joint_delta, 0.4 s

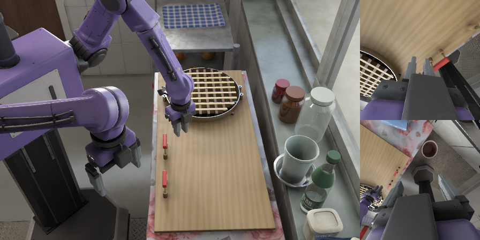R joints 132 5 62 60 98 116 -172, 538 -16 391, 0 0 -100, 0 -100 0, 94. L joints 152 5 -20 128 20 -28 -37, 373 363 105, 0 0 -100, -22 -98 0, 22. Torso joints 767. Base. Camera 971 -264 1074, -48 50 -73, 73 68 -1

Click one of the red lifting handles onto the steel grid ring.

R500499500500500500501500 L474426650439490459521500 B500500500
